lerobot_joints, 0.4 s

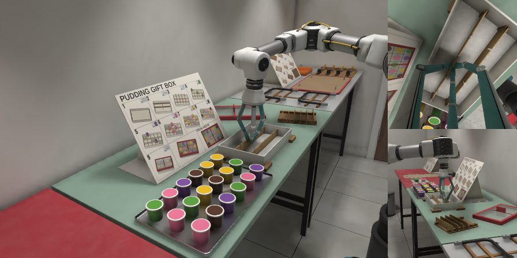R joints 109 37 -105 104 -87 80 69, 519 -87 32, 4 -1 -100, -100 6 -4, 0, tips 0 -7 199, 4 3 199, -4 3 199. Torso joints 231. Base. Camera 157 882 482, 50 -78 -37, -85 -52 -4
{"j1.pos": 109.2, "j2.pos": 37.4, "j3.pos": -104.8, "j4.pos": 104.2, "j5.pos": -87.0, "j6.pos": 79.7, "j7.pos": 69.1, "grip.pos": 0, "thumb_x.pos": 0.0, "thumb_y.pos": -6.9, "thumb_z.pos": 198.9, "index_x.pos": 4.2, "index_y.pos": 3.5, "index_z.pos": 198.7, "middle_x.pos": -4.1, "middle_y.pos": 3.5, "middle_z.pos": 198.8, "t1.pos": 231.3, "forward.pos": 0.0, "left.pos": 0.0, "turn_left.pos": 0.0}

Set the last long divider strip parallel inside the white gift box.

{"j1.pos": 108.8, "j2.pos": 37.3, "j3.pos": -105.0, "j4.pos": 104.1, "j5.pos": -87.5, "j6.pos": 79.3, "j7.pos": 69.2, "grip.pos": 0, "thumb_x.pos": 0.0, "thumb_y.pos": -3.9, "thumb_z.pos": 197.9, "index_x.pos": 0.1, "index_y.pos": 0.9, "index_z.pos": 197.6, "middle_x.pos": 0.0, "middle_y.pos": 1.0, "middle_z.pos": 197.8, "t1.pos": 231.3, "forward.pos": 0.0, "left.pos": 0.0, "turn_left.pos": 0.0}
